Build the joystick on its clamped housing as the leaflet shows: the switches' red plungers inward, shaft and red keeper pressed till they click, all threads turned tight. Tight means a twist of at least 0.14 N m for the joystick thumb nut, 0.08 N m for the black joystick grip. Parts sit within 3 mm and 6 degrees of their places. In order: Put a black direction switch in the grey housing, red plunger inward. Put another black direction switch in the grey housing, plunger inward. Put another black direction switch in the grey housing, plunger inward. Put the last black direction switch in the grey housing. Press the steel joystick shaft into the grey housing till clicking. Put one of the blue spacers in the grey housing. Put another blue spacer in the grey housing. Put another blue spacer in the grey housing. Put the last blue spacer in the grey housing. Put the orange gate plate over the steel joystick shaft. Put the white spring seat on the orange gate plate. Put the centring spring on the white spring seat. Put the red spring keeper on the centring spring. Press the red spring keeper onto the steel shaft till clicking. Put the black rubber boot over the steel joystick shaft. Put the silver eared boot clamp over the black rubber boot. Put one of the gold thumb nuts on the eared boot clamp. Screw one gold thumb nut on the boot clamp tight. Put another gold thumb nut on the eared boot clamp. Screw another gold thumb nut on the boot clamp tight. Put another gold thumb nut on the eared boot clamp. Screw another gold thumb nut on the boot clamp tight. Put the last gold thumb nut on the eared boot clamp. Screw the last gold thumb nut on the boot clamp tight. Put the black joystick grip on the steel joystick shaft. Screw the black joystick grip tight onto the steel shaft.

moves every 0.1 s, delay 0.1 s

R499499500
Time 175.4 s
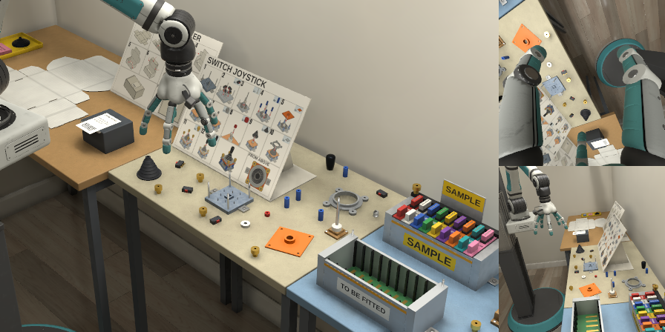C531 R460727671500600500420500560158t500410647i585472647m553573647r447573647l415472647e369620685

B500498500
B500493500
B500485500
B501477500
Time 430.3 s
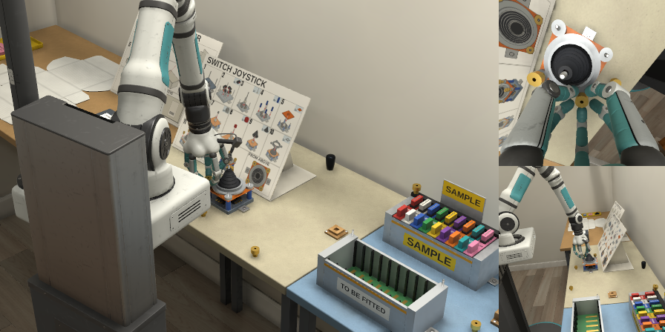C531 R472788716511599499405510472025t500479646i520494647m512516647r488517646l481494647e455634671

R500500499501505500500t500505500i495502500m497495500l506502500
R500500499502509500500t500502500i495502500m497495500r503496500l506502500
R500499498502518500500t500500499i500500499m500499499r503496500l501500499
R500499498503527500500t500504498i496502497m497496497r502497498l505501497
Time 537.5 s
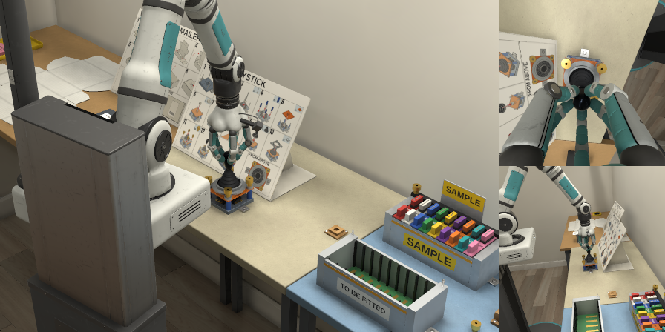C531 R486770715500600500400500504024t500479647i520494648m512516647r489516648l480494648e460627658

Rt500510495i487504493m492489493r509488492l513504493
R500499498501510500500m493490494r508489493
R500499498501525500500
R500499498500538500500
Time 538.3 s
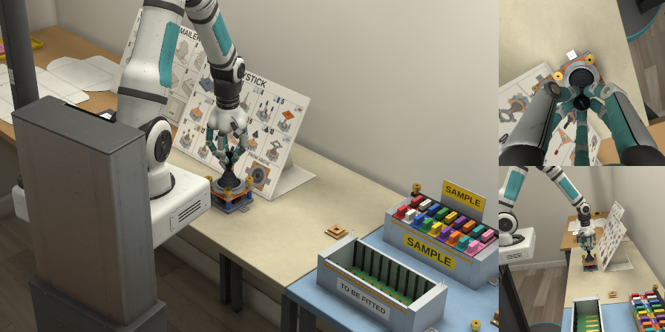C531 R486770716500600500436500576022t500481647i518494647m511515646r489515647l481494647e460627658

R500499498500553500500
R500499498500553500500
R500499498500552500500
R500499498500552501500
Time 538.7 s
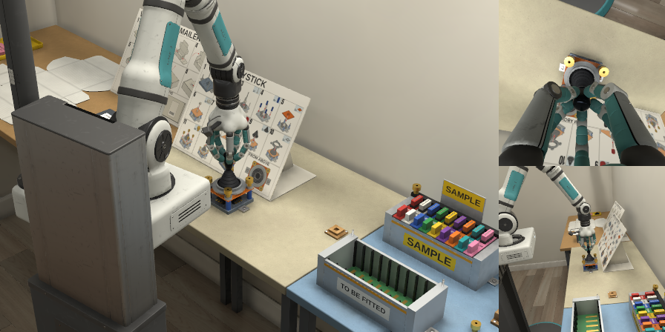C531 R486770716500600500510500600022t500481646i518494647m511515646r489515647l481494647e460627658

R500499498500553501500
R500499498500553500500
R500499498500552500500
R500499498501552500500i488505493r507488493l513502493
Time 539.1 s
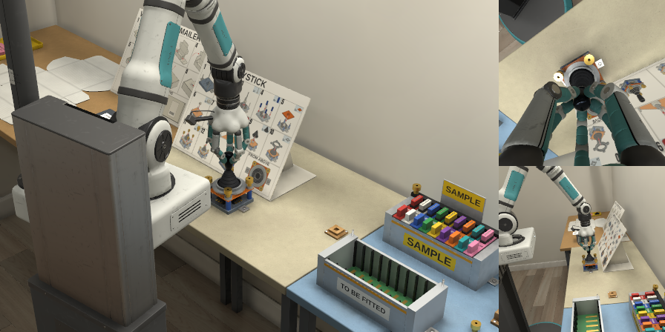C531 R486770715500600500578500562022t500481646i518494647m511515646r489515647l481494647e460627658

R500499499500553500500
R500499499500553500500
R500499499500552500500
R500499498501552500500
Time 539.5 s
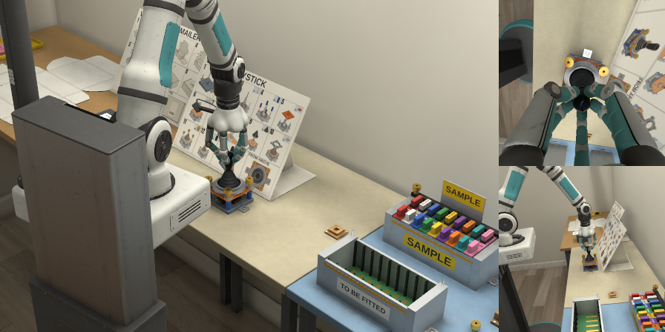C531 R486770715500600500599500487022t500481646i518494647m511515646r489515647l482494647e460627658

R500499499501553500500
R500499499500553500500
R500499499500552500500
R500499499500552500500
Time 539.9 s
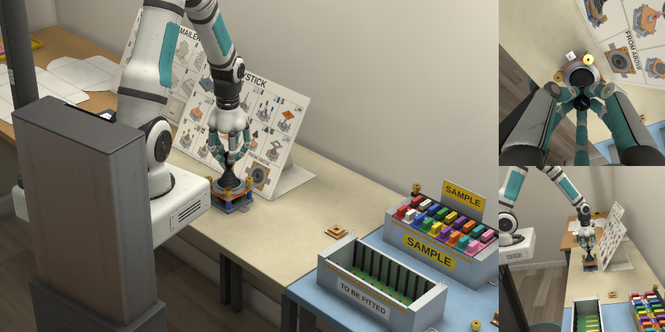C531 R486770715500600500560500420022t500481646i518494647m511515646r489515647l482494647e460627658

R500499499501552500500
R500499499501547500500
R500499499500538500500
R500499499500523500500
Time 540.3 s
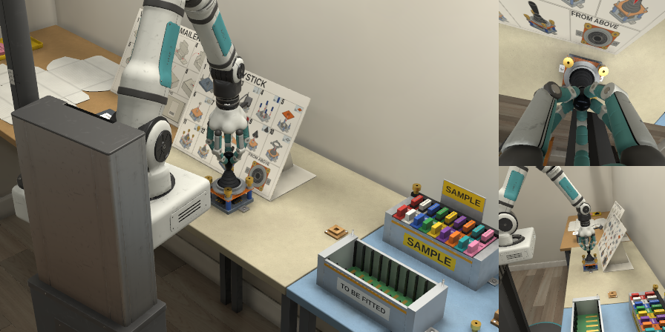C531 R486770715500600500491500400022t500481647i518494647m511515646r489515647l482494647e460627658

R500499499500509500500
hold
hold
Rt500506497i492503496m495493496r505492495l508502496
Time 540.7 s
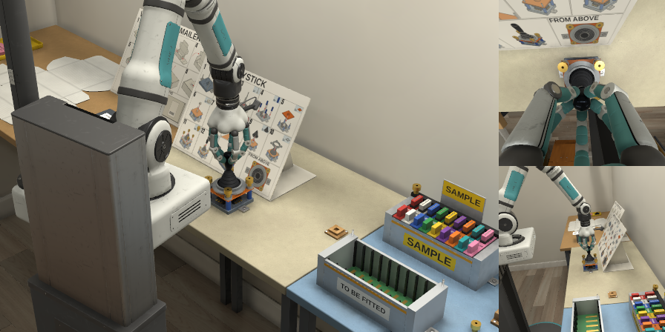C531 R486770715500600500477500403023t500480647i519494647m512516647r489516647l481494647e460627658

Rt500501499i498501499m499498499r501498499l502500499
Rt500499500i501500500m500501500r500501500l499500500
Rm500501500
Rt500499500i501500500m500501500r500501500l499500500
R500499498t500499500m501500500r499500500
Rt500496500i503499500m502502500r497503500l497498500
Rt500494499i506498499m504505499r495506499l494498499
Rt500495500l495498500
hold
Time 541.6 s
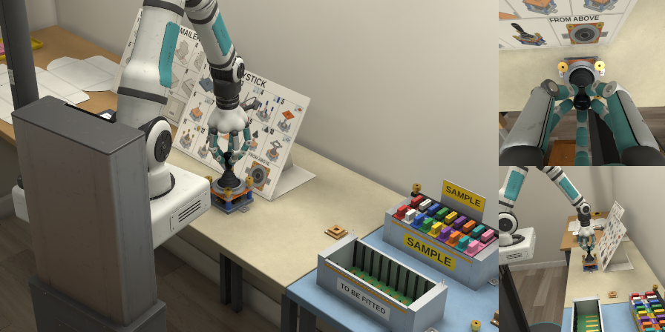C531 R486770715500600500477500403034t500474646i524492646m514520646r485520647l477492646e460627658

Rr499501500
Rm500501501l499500500
R500499499500495500500
R500499499500480500500
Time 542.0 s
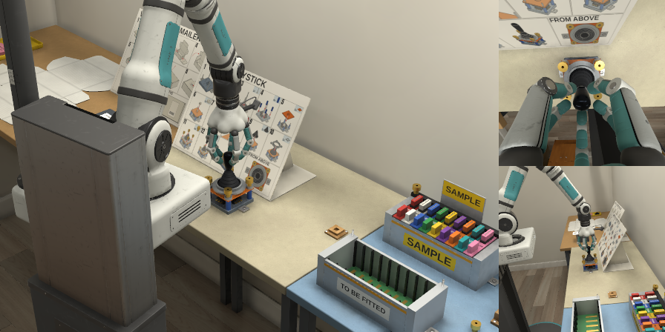C531 R486770715500600500478500402039t500473647i526492646m516523646r484522647l474492647e460627658

R500499499500465500500
R500499498500455500500
R501499498500450500500
R501499499500449500500
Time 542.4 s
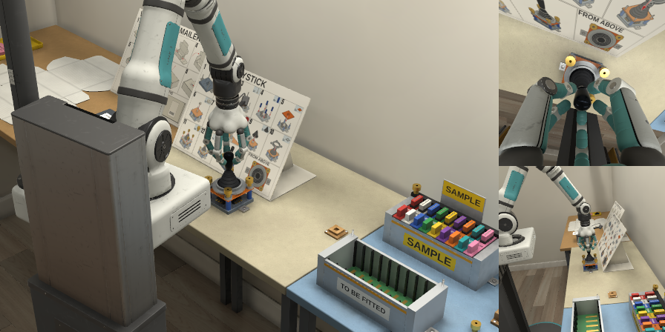C531 R486770715500600500533500406039t500473647i527492646m516523647r484522647l474492647e460627658

R500499499500448500500
R500499499500448501500
R500499499500448501500
R500499498500448500500
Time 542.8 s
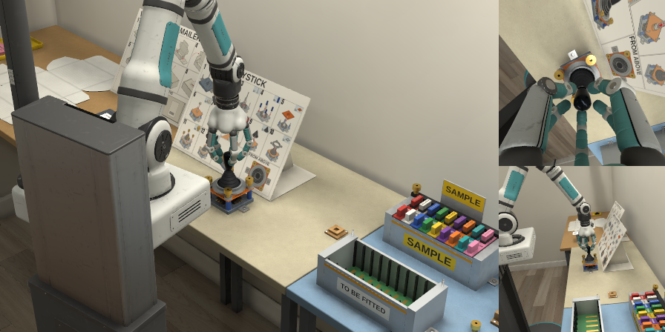C531 R486770716500600500590500457039t500473647i527492646m516523647r484522647l474492647e460627658

R500500498501448500500
R500499499501448500500
R501499499500448500500
R501499499500448500500
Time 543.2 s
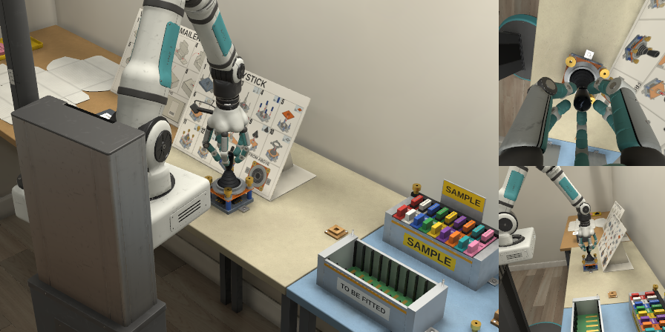C531 R486770715500600500594500535039t500473647i527492646m516523647r484522647l474492647e460627658

R500499499500448500500
R500499498500448500500
R500499498500448500500
R500499499500448500500
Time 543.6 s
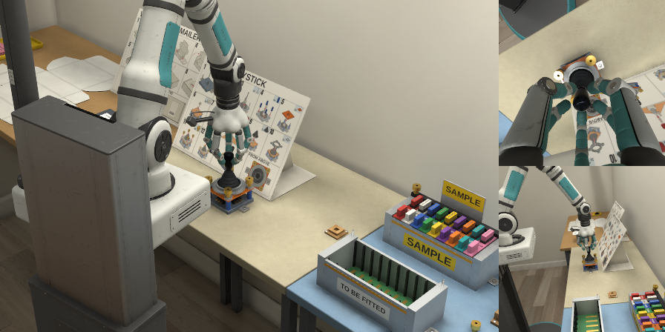C531 R486770715500600500541500591039t500473647i527492646m516523647r484522647l474492647e460627658

R500499499500448499500
R500500499500449499500
R500499499500449500500
R501499499500448500500
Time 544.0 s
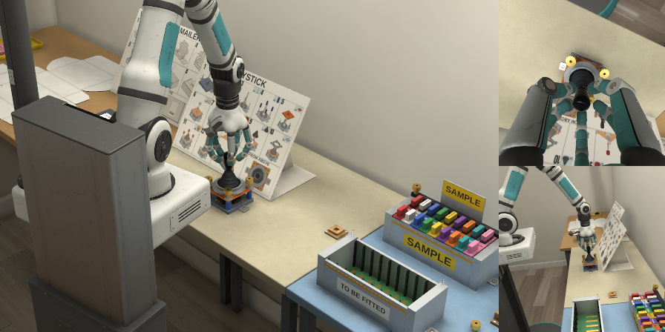C531 R486770715500600500465500594039t500473647i527492646m516523647r484522647l474492647e460627658

R501499498500448500500
R500499498500451500500
R500499499500459500500
R500499499500470500500
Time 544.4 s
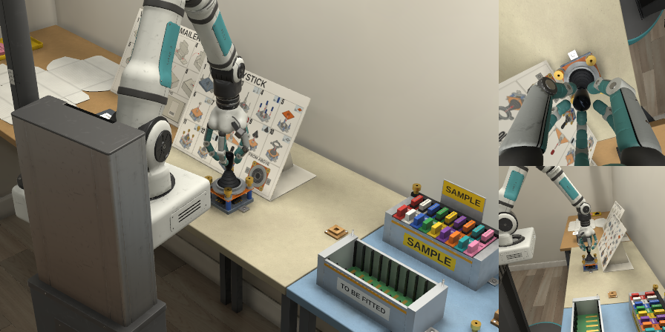C531 R486770715500600500410500544039t500473647i527492646m516523647r484522647l474492647e460627658

R500499498500485500500
hold
hold
Rt500501500m500499500l501500500
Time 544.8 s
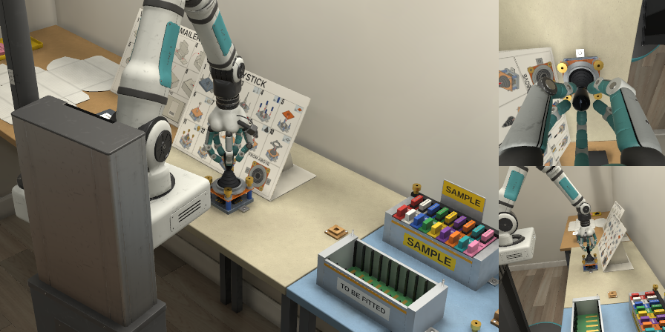C531 R486770715500600500403500525039t500473647i527492646m516523647r484522646l474492647e460627658

Rt500505500i497501501m498496500r502497500l504501500
Rt500505500i496501501m497495500r503496500l505502500
Rt500505500i496501500m497495500l505502500
Rt500505500i494502500m496495500r503496500l505502500
Rt500505500i494502500m496495500r503496500l505502500
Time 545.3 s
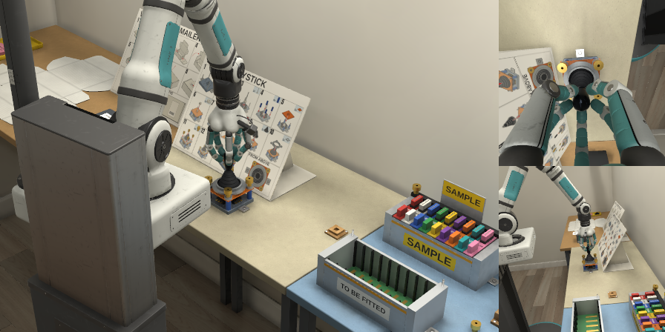C531 R486770715500600500403500525028t500479647i522493647m513517647r486518647l479493647e460627658

Rt500505500m496495500r503496500l501500500
Rt500500499i494502499m499499499r503496500
R500500499t500503498i497501498m497496497r502498498l504501498
Rt500507497i493502496m495492495r505494496l510503496
Rt500510496i489504494m492489494r507491494l514505494
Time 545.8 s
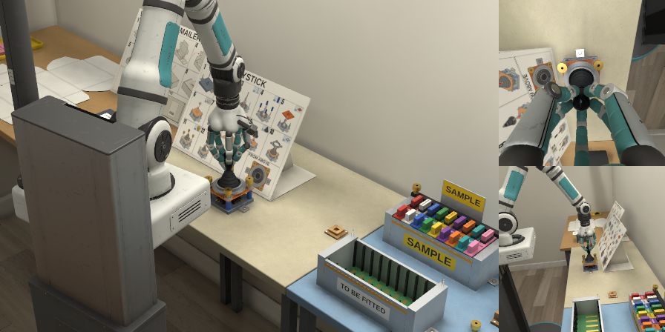C531 R486770715500600500403500525024t500480647i519494647m511516647r488516647l479493647e460627658

Rt500511495i487504493m491488493r507490494l514505493
hold
R500499499500509500500
R500499499500523500500r507489494
R500499499501537500500
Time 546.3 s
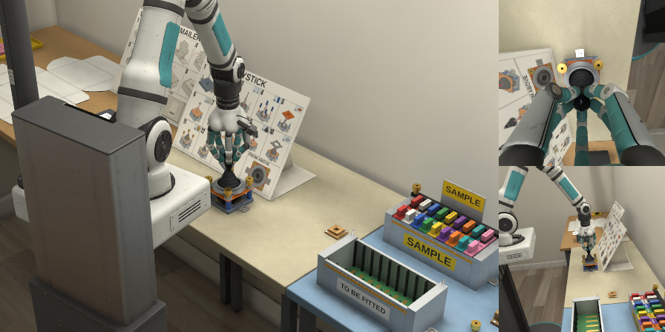C531 R486770715500600500407500535022t500481647i518494647m511515647r489516647l481494647e460627658

R500499499501547500500
R500499499500551500500
R500499499500552501500
R500499499500553500500
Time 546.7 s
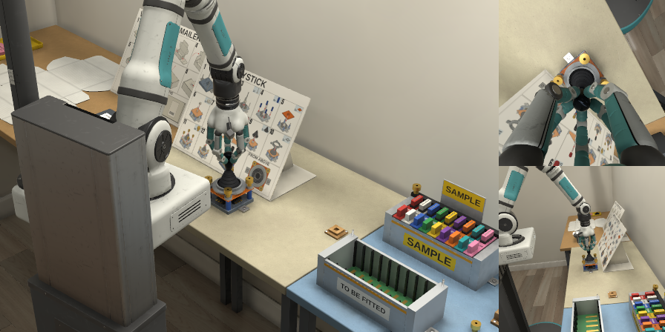C531 R486770715500600500452500588022t500481647i518494647m511515647r489516647l481494647e460627658

R500499498500553500500
R500499498501553500500
R500499498501553500500
R500499499500552501500
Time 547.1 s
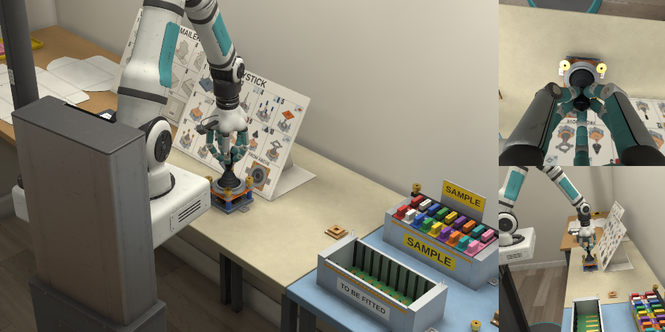C531 R486770715501600500530499595022t500481647i518494647m511515647r489516647l481494647e460627658

R500499499500552501500
R500499498500553500500i488505494r506489493l514503493
R500499498500553500500
R500499498500552500500
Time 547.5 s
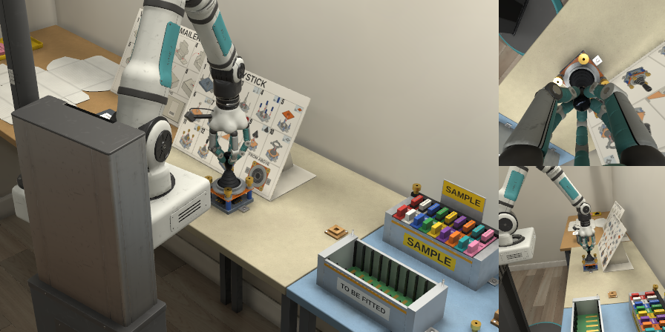C531 R486770716500600500589500545022t500481647i518494647m511516647r489516647l481494647e460627658

R500499498500552500500
R500499498500553500500
R500499498501553500500
R500499498501553500500
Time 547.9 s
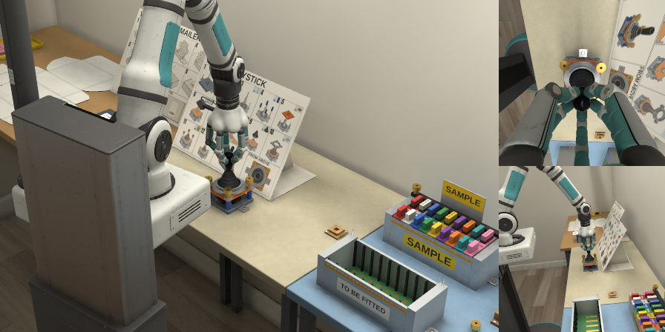C531 R486770716500600500594500467022t500481647i518494647m511516647r489516646l481494647e460627658

R500499498500553500500
R500499498500552501500
R500499498500552500500
R500499498500552500500
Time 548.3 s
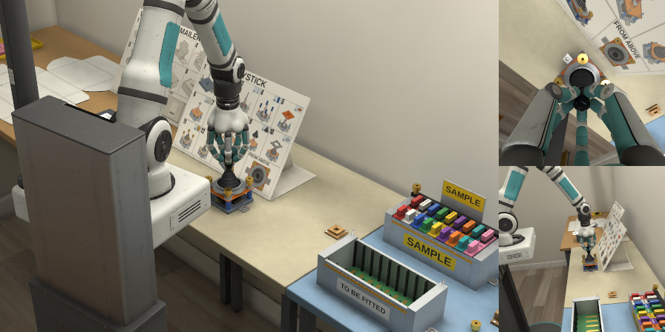C531 R486770715500600500542500409022t500481647i518494647m511515647r489516646l481494647e460627658

R500499499500546500500
R500499498500537500500
R500499498500523500500
hold
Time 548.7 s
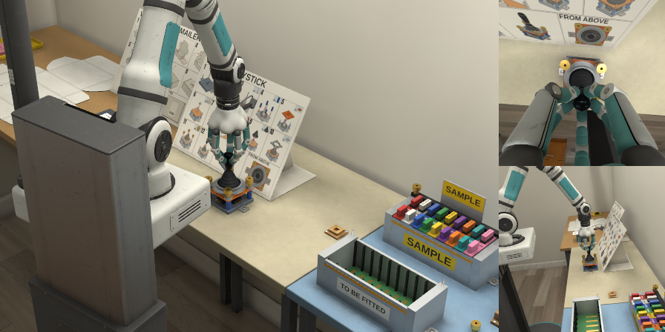C531 R486770715500600500481500402022t500481647i518494647m511515647r488516646l481494647e460627658

hold
Rt500509495i489504494m493489493r505490494l512504493
Rt500504498i495502497m497495497r503496497l506502497
Rt500499500i501500500m500501500r500501500l500500501
Rl499500500
Rm500501500r500501500
Rt500499500i501500500m500501500r499501500l499500499
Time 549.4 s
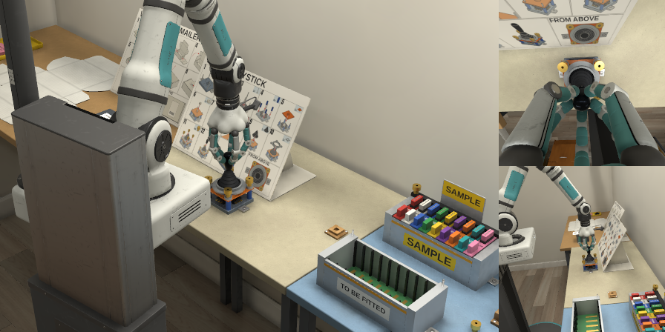C531 R486770715500600500478500403026t500479647i520493647m512517648r488517647l479493647e460627658

Rt500498500i502500500m501501500r499501500l498499500
Rt500494500i505498500m504505500r497504500l495498500
R500499499t500493499i507498499m505506499r496505500l494498499
Rt500495499i505498499m504504499r497504500l496499499
hold
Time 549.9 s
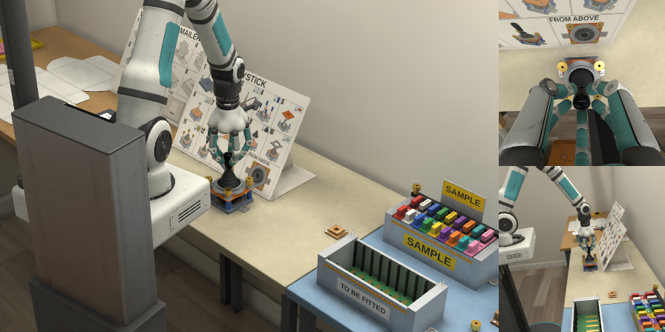C531 R486770715500600500478500403038t500472647i525492646m516522647r484521646l474491646e460627658

Ri501500500
hold
R500499499500489500500t500501500
R500499499500472500500
R500499499500459500500
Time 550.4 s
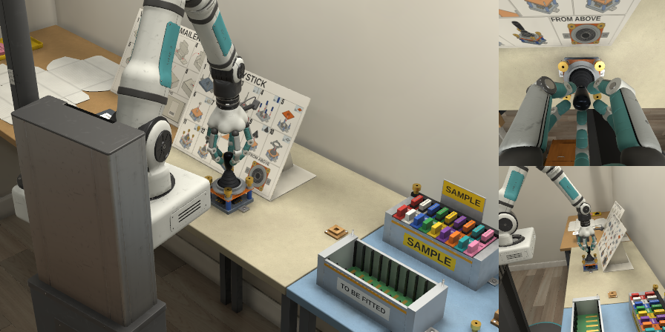C531 R486770715500600500490500400039t500472646i526492646m517522647r484522647l474491646e460627658

R500499498500452500500
R500499498500449500500
R500499499500448500500
R500499499500447500500
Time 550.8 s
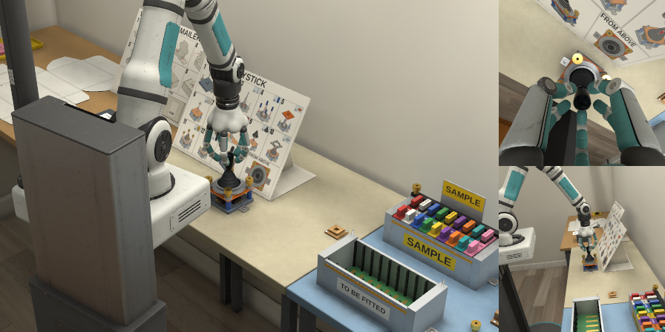C531 R486770715500600500559499419039t500473646i526492646m517522647r484522647l474491646e460627658

R501500499500447501500
R501500498500448501500
R500499498500448500500
R500499499501448500500
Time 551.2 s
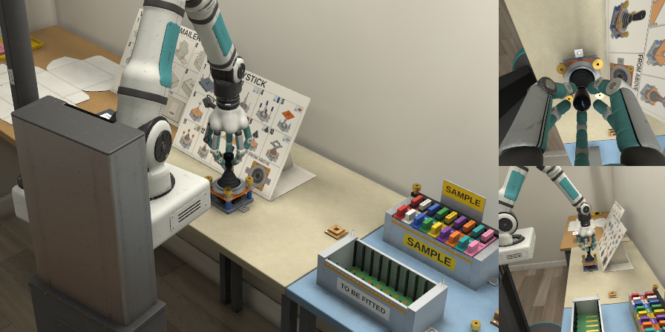C531 R486771715500600500599500486039t500473646i526492646m517522647r484522647l474491646e460627658

R500499499501448500500
R500499499500448500500
R500499499500448500500
R500499499500448500500
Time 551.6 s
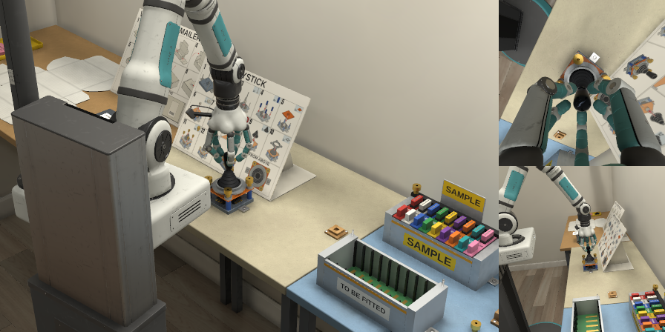C531 R486770716500600500579500561039t500473646i526492646m517522647r484522647l474491646e460627658

R501499498500448500500
R501499498500448500500
R500499499500448499500
R500499499500448499500
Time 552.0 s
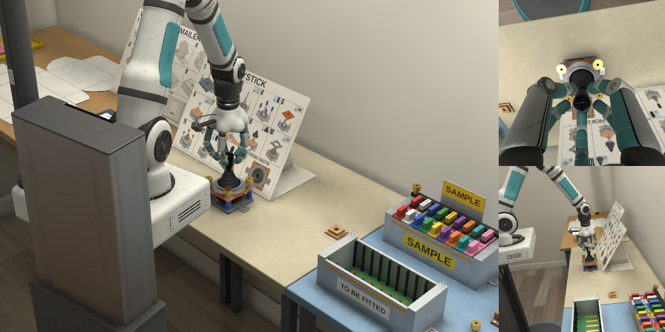C531 R486770715500600500512500599039t500473646i526492646m517522647r484522647l474491646e460627658

R500499499500448500500
R500499498500448500500
R500499498500448500500
R500499499500448500500
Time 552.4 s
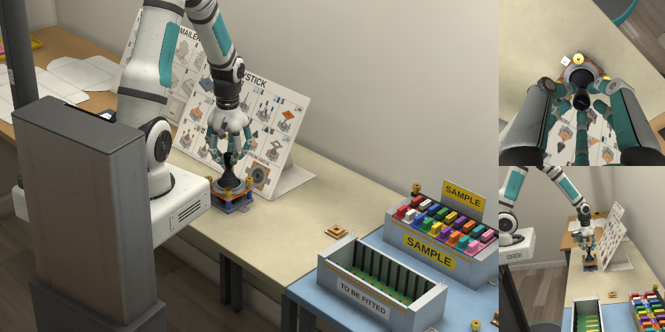C531 R486770715500600500437500578039t500473646i526492646m517522647r484522647l474491646e460627658

R500499499500454500500
R500499499500464500500
R500499499500478500500
R500500499500491500500
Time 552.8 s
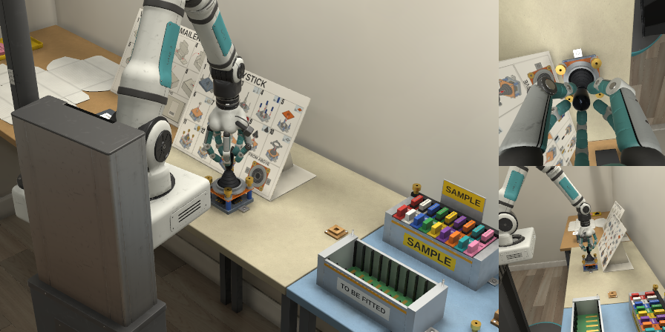C531 R486770716500600500404500527039t500473646i526492646m517522647r484522647l474491646e460627658

hold
R501499498
Rm499500500
Rt500504500i497501500m497497500r502497500l503501500
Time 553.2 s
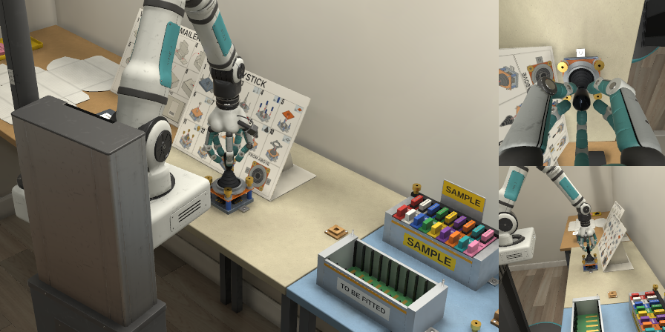C531 R486770715500600500403500523039t500473646i526492646m517522647r484522647l474491646e460627658

R500499499i496501500m497496500r503496500l504501500
Rt500505500i496501500m497496500l504501500
Rt500505500i496501500m497496500r503496500l504501500
Rt500504500i496501500m497496500r503496500l504502500
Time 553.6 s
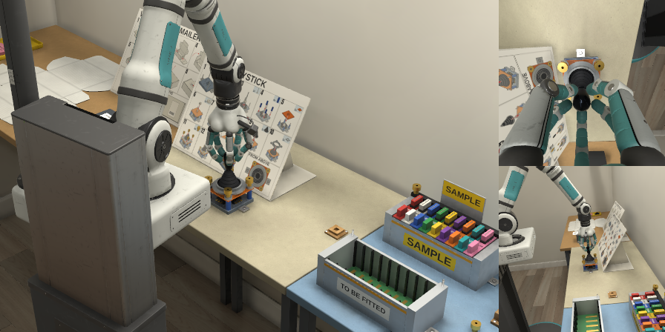C531 R486770715500600500403500523030t500478646i523493646m514519647r486519647l477492646e460627658

Rt500505500i496501500m497496500r503496500l504502500
Rt500499500i496501500m497495500r503496500l505502500
Rt500499500i495502500m500500499r500500499l501500500
Rt500505498i496502498m496495497r503495497l505501498
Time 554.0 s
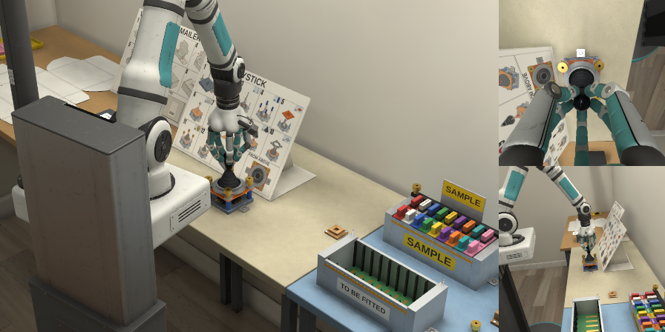C531 R486770715500600500403500523025t500479647i519494647m512516647r488516647l480493647e460627658

Rt500511496i489504494m492489493r508489493l512504494
Rt500515493i483506489m488484489r512484489l518506489
Rt500514492i482506489m488483488r512483488l519506488
R500499498501510500500
R500499499501524500500
R500498499500537500500i483506490l518506490
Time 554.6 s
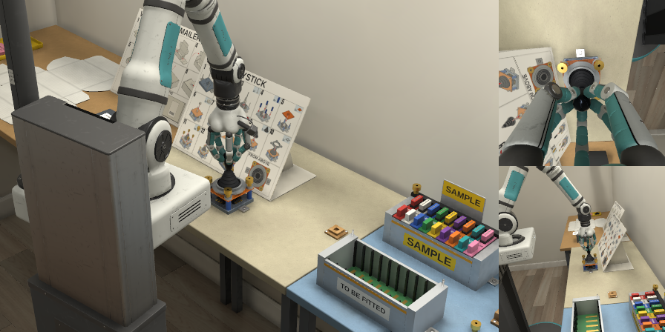C531 R486771715500600500406500534021t500481646i518494646m511515646r489515646l482494646e460627658

R500498499500546500500
R500499499500550500500
R500499498500552500500
R500499498500552500500
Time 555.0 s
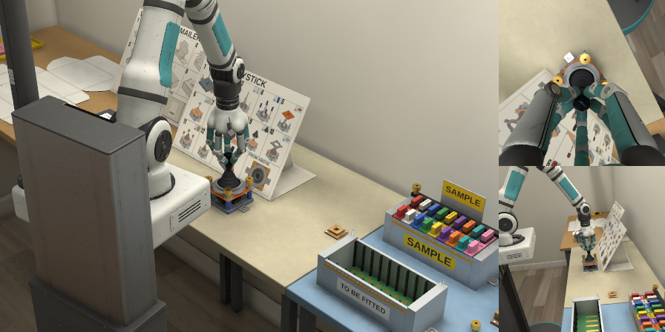C531 R486771715500600500450500587021t500481646i518494646m511515646r489515646l482494646e460627659

R500499499501552500500
R500499499501552501500
R500498498500552501500
R500498498500552500500
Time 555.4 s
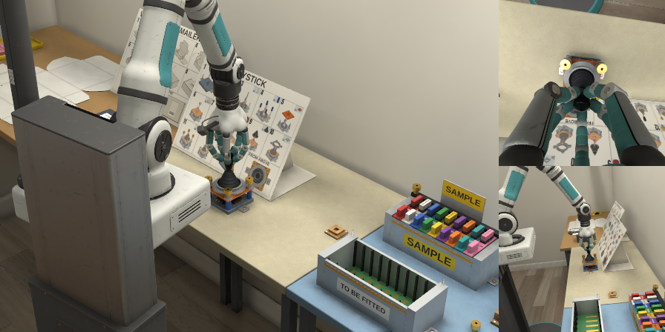C531 R486771715500600500527500596021t500481646i518494646m511515646r489515646l482494646e460627658

R500499499500552500500
R500499498500552500500
R500499498500552500500
R500499498500552500500
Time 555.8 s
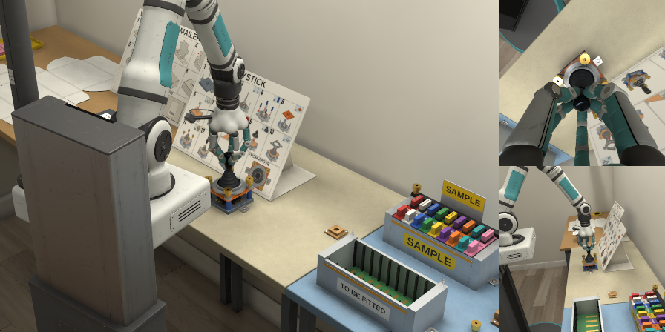C531 R486771715500600500587500549021t500481646i518494646m511515646r489515646l482494646e460627659

R500498498501552500500i484507490
R500498498501552500500
R500499499500552501500
R500498499500551501500
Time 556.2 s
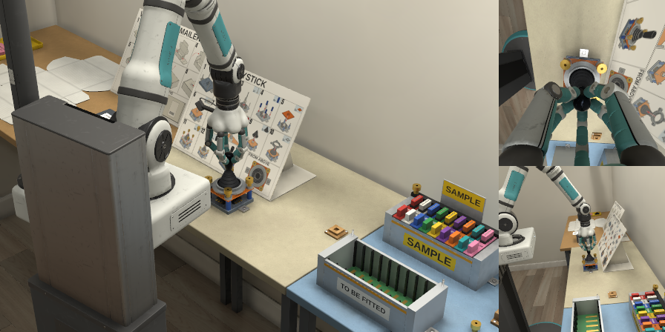C531 R486771715500600500596500472021t500481646i518493646m512515646r490516646l482495646e460627659

R500498499500544500500
R500498499500534500500i485509490m485485488r508481489l517503490
R501498499500520500500t500514493i485512490m482488489r504480490l516499491
R501498499500508500500i486514490m480489488r502478489l517495491
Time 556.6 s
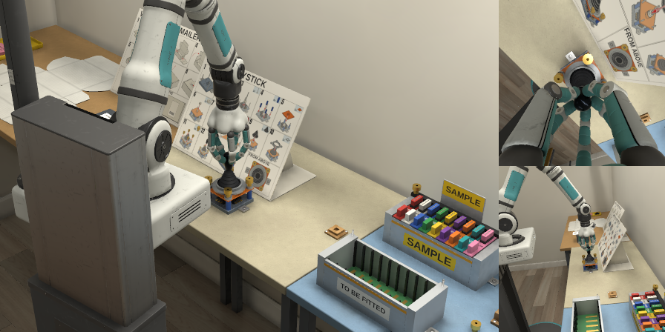C531 R486771715500600500565500424022t500481646i517490646m516511646r495518646l482500646e460627659

Ri487516491m479491489r501477490l518493491
Ri488517491r500477490l519492491
hold
Rt501514492i489519490m478492488r500476488l520490490
Rt501514492m477492488r499475488l520489490
R500497498
Rt501515492m477493489l521489490
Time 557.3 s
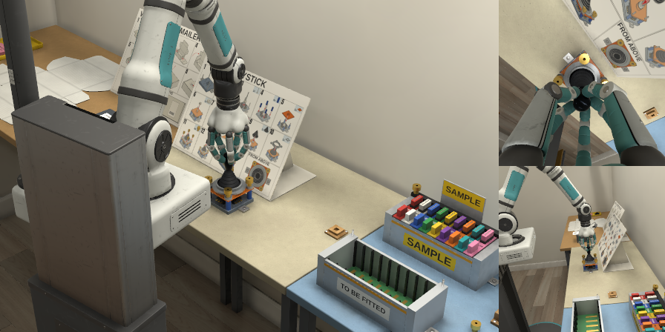C531 R486771715500600500563500423021t500481647i517492646m515511646r493518646l481498646e460627659

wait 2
Rt501508496i493508496m487496495r500486495l512496495
Rt500501500i499501500m499500500r500499500l501500500
Rt500499500i501500500m500501500r499500500l499500500
Rr499500500
Rt500499499i501501499m499501499r499500499l500499499
